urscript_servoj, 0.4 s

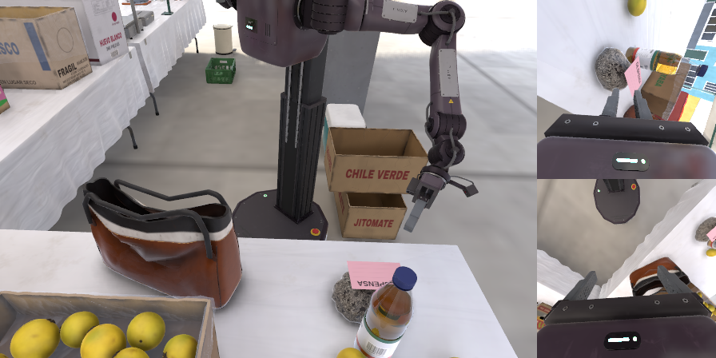R joints 160 -6 -113 79 -80 74 166, 369 74 608, 0 0 -100, 0 100 0, 110. L joints 92 134 -136 91 3 25 -20, 229 667 166, 81 13 -57, 55 15 82, 26. Torso joints 797. Camera 867 828 746, -54 -57 -62, -73 68 1
servoj([2.7896, -0.1104, -1.9760, 1.3754, -1.4007, 1.2875, 2.8980]) # right
rq_move(0) # right
servoj([1.6125, 2.3358, -2.3679, 1.5955, 0.0568, 0.4372, -0.3467]) # left
rq_move(195) # left
set_torso([0.797])

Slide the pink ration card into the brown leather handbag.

servoj([2.7981, -0.1166, -1.9862, 1.3686, -1.4021, 1.3003, 2.8875]) # right
servoj([1.7405, 2.3376, -2.4665, 1.4916, 0.0876, 0.4933, -0.4318]) # left
set_torso([0.794])
